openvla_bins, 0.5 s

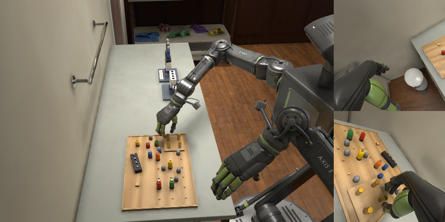R 4 98 1327, 0 79 61, -82 35 -45, 27, tips 15 26 124, 24 68 126, 6 68 125, -10 40 66, -22 39 60. L 179 186 761, 1 79 61, 96 -18 21, 96, tips 15 12 123, 21 -106 124, 4 -106 125, -13 -107 122, -28 -104 102. Base. Camera 949, -1 -79 -61

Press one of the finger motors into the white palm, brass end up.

128 132 131 128 128 128 68 128 130 128 128 126 128 128 126 128 128 128 128 128 128 128 128 128 128 128 128 128 255 128 128 128 128 128 128 128 128 128 128 128 128 128 128 128 128 128 128
